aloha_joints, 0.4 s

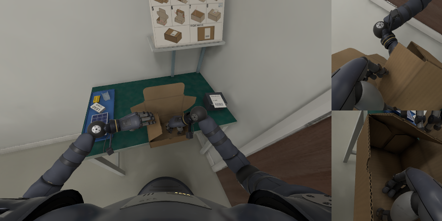R joints 18 20 -33 109 46 -83 -30, 429 -53 768, -2 -5 -100, 31 95 -6, 30, tips 14 24 125, 21 70 125, 4 69 125, -12 70 122, -28 72 109. L joints -2 40 -16 119 94 -43 -79, 429 103 860, 46 -49 -74, -3 82 -57, 75, tips 15 -4 126, 21 -93 128, 4 -94 125, -13 -98 121, -28 -97 106. Torso joints 663. Base. Head 0 52. Camera 123 0 1368, 62 0 -79, 0 -100 0
[-0.038, 0.707, -0.281, 2.084, 1.637, -0.757, -1.371, 0.78, 0.015, -0.004, 0.126, 0.021, -0.093, 0.128, 0.004, -0.094, 0.125, -0.013, -0.098, 0.121, -0.028, -0.097, 0.106, 0.315, 0.345, -0.572, 1.899, 0.797, -1.447, -0.519, 0.31, 0.014, 0.024, 0.125, 0.021, 0.070, 0.125, 0.004, 0.069, 0.125, -0.012, 0.070, 0.122, -0.028, 0.072, 0.109, 0.663, 0.000, 0.000, 0.000, 0.000, 0.908]

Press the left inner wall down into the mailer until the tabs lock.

[0.048, 0.694, -0.374, 2.073, 1.440, -0.755, -1.261, 0.88, 0.015, 0.004, 0.124, 0.021, -0.099, 0.125, 0.004, -0.098, 0.125, -0.013, -0.097, 0.121, -0.028, -0.099, 0.106, 0.314, 0.344, -0.581, 1.886, 0.789, -1.447, -0.524, 0.35, 0.015, 0.024, 0.125, 0.021, 0.076, 0.126, 0.004, 0.069, 0.126, -0.012, 0.070, 0.122, -0.028, 0.072, 0.109, 0.663, 0.000, 0.000, 0.000, 0.001, 0.905]
